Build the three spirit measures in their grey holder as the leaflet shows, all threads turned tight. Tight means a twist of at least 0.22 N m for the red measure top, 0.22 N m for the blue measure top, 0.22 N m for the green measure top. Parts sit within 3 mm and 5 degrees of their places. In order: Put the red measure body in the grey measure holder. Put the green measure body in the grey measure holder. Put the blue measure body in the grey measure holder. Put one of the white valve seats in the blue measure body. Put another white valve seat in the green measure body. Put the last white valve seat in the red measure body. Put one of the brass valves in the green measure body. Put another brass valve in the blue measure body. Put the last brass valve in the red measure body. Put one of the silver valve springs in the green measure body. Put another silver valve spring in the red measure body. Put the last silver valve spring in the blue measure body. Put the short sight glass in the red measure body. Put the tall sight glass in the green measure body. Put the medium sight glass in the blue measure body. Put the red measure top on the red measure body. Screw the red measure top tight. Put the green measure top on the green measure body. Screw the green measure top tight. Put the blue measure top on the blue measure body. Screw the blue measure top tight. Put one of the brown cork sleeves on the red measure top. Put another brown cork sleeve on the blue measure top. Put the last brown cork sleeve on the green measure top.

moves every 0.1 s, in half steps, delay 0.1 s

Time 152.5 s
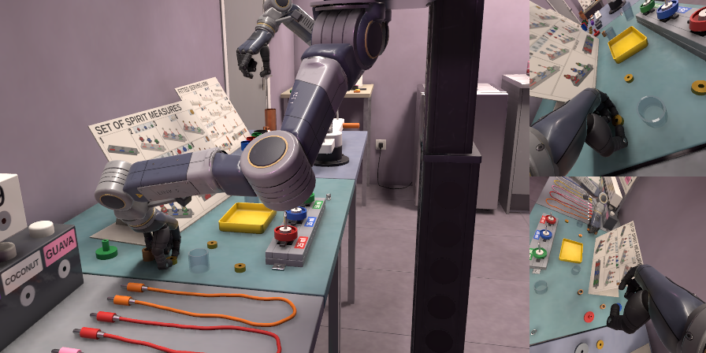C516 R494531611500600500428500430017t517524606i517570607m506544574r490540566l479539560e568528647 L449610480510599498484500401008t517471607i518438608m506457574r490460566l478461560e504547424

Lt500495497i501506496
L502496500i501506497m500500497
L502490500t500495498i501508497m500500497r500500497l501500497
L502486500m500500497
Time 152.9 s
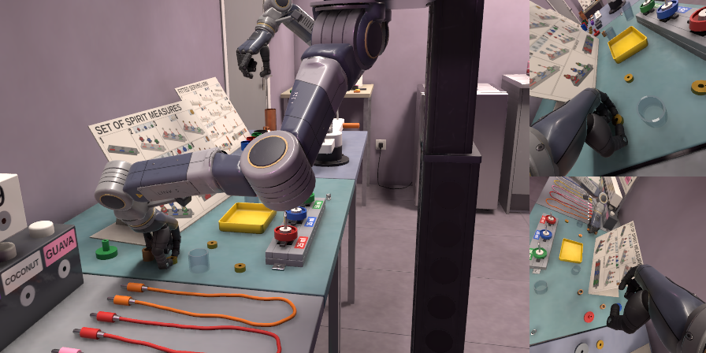C516 R494531611500600500428500430017t517524606i517570607m506544574r490540566l479539560e568528647 L449610480510599498483500401007t518470606i518438608m506457571r490460563l479461557e504547424

L502482500m500500497r500500497
L502480500500502500500m500500497r500500497l500500498
L502482498
L502490500m500500497r499499497l500500498
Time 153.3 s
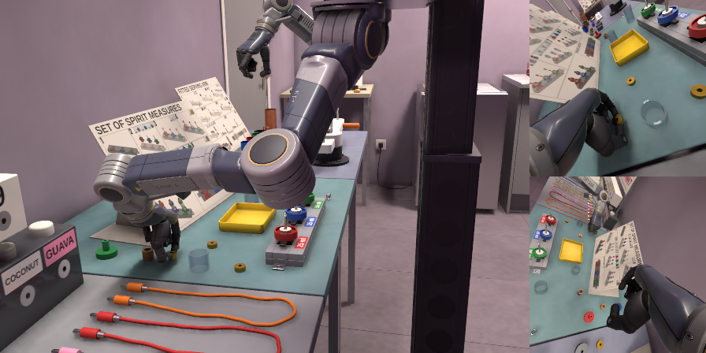C516 R494531611500600500428500430017t517524606i517570607m506544574r490540566l479539560e568528647 L449607480510599498483500401007t518469606i518438609m507456568r491460560l479461554e504546423

hold
Lm500500497l500499498
hold
L504498500m500499498r500499499l500499499
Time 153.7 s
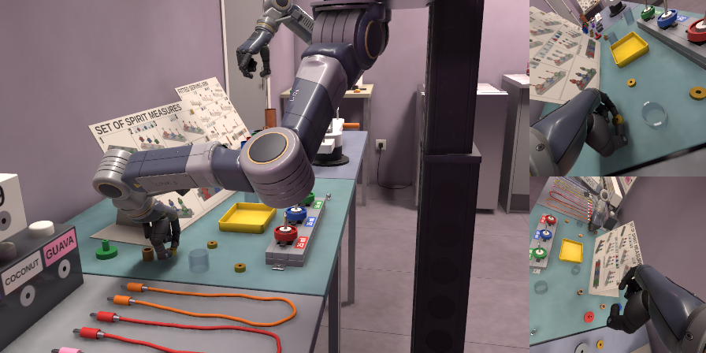C516 R494531611500600500428500430017t517524606i517570607m506544574r490540566l479539560e568528647 L449605480510599498483500402007t518469607i518438609m507456565r490459557l479460552e504546423

L512490509500504500500
L525480521500510500500
L542474532500516500500m500499500r500498499l500499499
L554472541500520500500e500496496
